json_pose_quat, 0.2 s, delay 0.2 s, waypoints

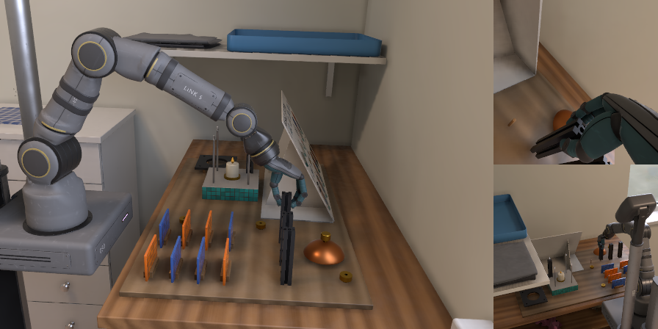R 583 23 928, 0 0 -100, 100 3 0, 16, tips 13 25 104, 20 54 105, 5 54 105. Base. Camera 544 -898 1344, -5 94 -34, 100 7 3
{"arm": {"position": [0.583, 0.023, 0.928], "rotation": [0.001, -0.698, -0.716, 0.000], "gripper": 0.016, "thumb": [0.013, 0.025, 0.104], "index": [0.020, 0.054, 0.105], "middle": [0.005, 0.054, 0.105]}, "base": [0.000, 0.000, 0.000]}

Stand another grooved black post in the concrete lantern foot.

{"arm": {"position": [0.575, 0.045, 1.020], "rotation": [0.001, -0.698, -0.716, -0.001], "gripper": 0.001, "thumb": [0.014, 0.041, 0.099], "index": [0.019, 0.045, 0.102], "middle": [0.005, 0.046, 0.101]}}
